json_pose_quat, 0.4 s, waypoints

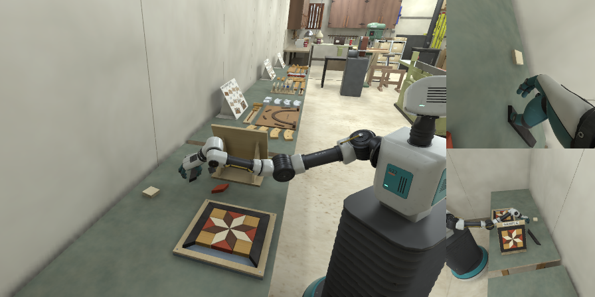R 610 -650 73, -17 -43 -89, 93 -36 0, 44, tips 15 17 124, 24 76 125, 6 77 126, -10 40 66, -21 39 60. Base. Camera 1016 384 745, -44 -79 -43, -88 48 1
{"arm": {"position": [0.610, -0.650, 0.073], "rotation": [0.132, 0.801, 0.551, -0.196], "gripper": 0.044, "thumb": [0.015, 0.017, 0.124], "index": [0.024, 0.076, 0.125], "middle": [0.006, 0.077, 0.126], "ring": [-0.010, 0.040, 0.066], "little": [-0.021, 0.039, 0.060]}, "base": [0.000, 0.000, 0.000]}

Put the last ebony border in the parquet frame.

{"arm": {"position": [0.610, -0.649, 0.074], "gripper": 0.045}, "base": [0.045, -0.008, -0.124]}
